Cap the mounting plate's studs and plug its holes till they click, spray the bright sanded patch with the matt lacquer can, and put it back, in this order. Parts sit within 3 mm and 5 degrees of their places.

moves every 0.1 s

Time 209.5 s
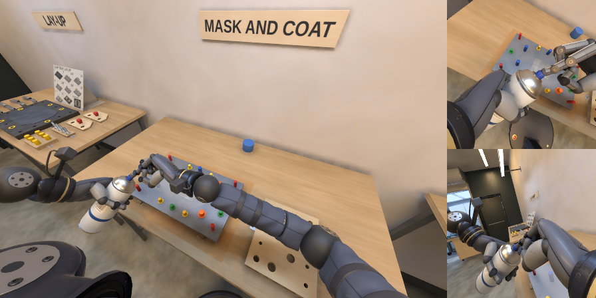C541 R434591318408536487469449580000t521544580i517548624m506543575r490540566l477539559e558607276 L425609307570568480519456412023t513477620i519435621m505443623r487436621l472415609e373524231 E518541

R479509497 L491494507
R479509499 L492493509
R480509499 L492493510
R481509499i501496498 L493493510
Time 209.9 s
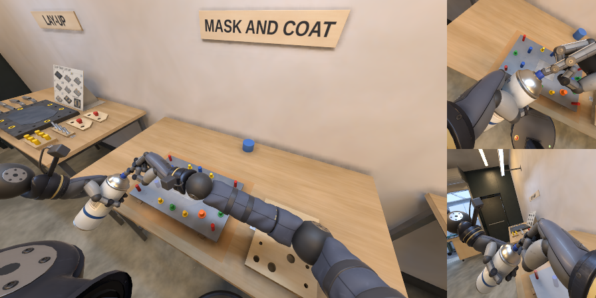C541 R429591320408536487469449580000t521544580i517549625m506543575r490540566l477539559e553605277 L420609309570568480519456412023t513477620i519435621m505443623r487436621l472415609e372526229 E518541

R482509500 L494493510
R485509502i501494498 L498494513
R490509505 L502494516
R494509506 L507493517
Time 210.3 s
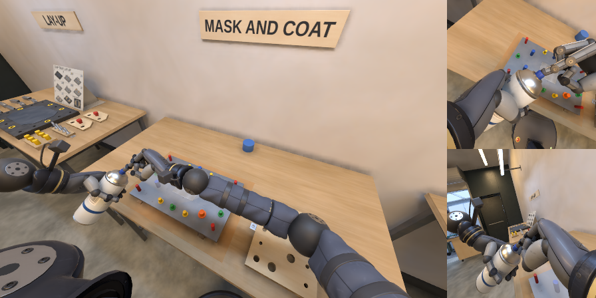C541 R426591324408536487469449580000t521544580i517549625m506543575r490540566l477539559e551601280 L418609314570568480519456412023t513477620i519435621m505443623r487436621l472415609e371528232 E518541

R497508505i500495498 L510493516
R498508503 L510493514
R498507501i501496498 L509493511
R500503501i500497499 L504495506
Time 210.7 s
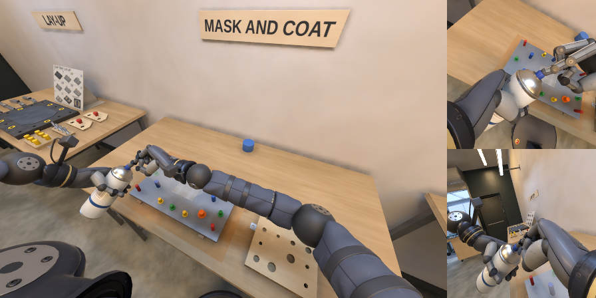C541 R428591328408536487469449580000t521544580i517548624m506543575r490540566l477539559e553596283 L420609317570569480519456412023t513477620i519435621m505443623r487436621l472415609e370529237 E518541

R505498502 L501497502
R513490507i500498499 L499498500
R521482512 L499498499
R526477516
